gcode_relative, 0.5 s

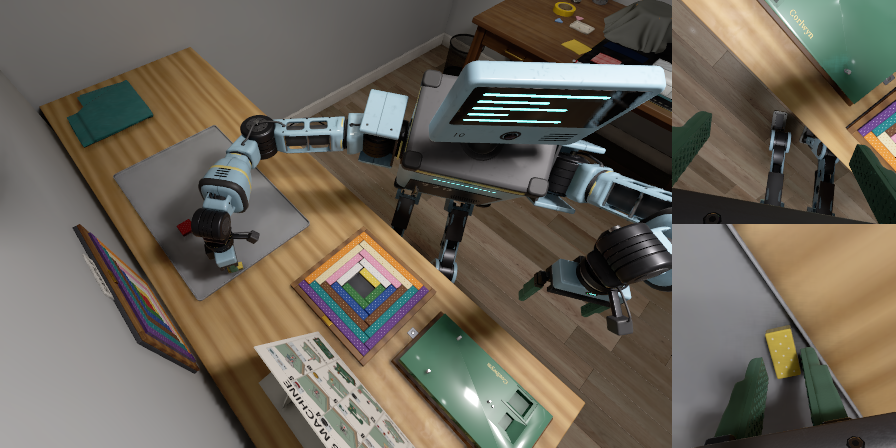R 476 -568 41, 0 1 -100, 82 58 0, 28. L 478 182 295, 0 0 -100, 0 -100 0, 110. Base. Camera 825 -191 948, -52 -12 -85, -26 96 3

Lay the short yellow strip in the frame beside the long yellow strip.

T1 G91 G1 X0.4 Y0.1 Z-11.2 A-0.3 B0.2 C0.4 S27.7
